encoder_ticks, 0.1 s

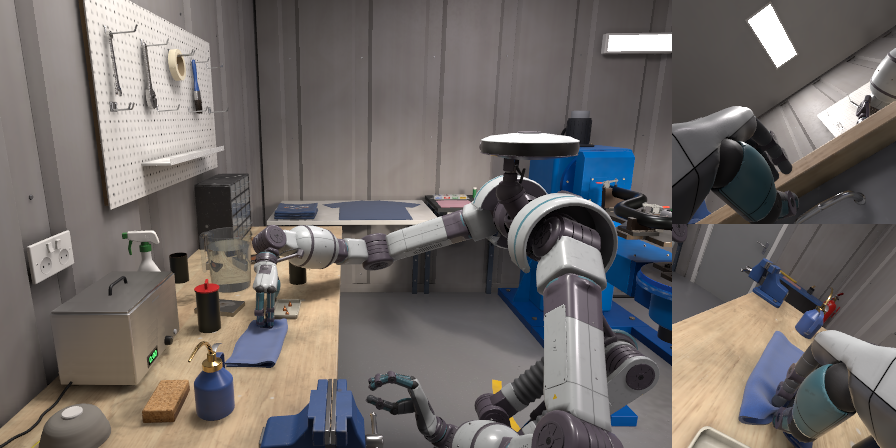R joints 97 17 -52 72 93 -72 -48, 840 97 905, 1 23 -97, 1 97 23, 0, tips 20 44 154, 30 64 155, 6 64 154. L joints 55 56 -88 110 -106 -100 125, 540 237 775, 99 1 13, 13 1 -99, 25, tips 21 -35 153, 30 -80 155, 6 -81 154. Torso joints 361. Base. Camera 594 1292 1472, 4 -97 -23, -100 -4 -1
3148,2241,1452,2862,3101,1225,1497,0,20,44,154,30,64,155,6,64,154,2679,2688,1052,3295,840,906,3467,25,21,-35,153,30,-80,155,6,-81,154,361,0,0,2048

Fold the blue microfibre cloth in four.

3147,2239,1452,2859,3101,1226,1496,0,24,71,144,29,47,148,7,56,151,2680,2688,1052,3295,841,906,3467,25,22,-35,153,30,-81,155,6,-81,154,361,0,0,2048
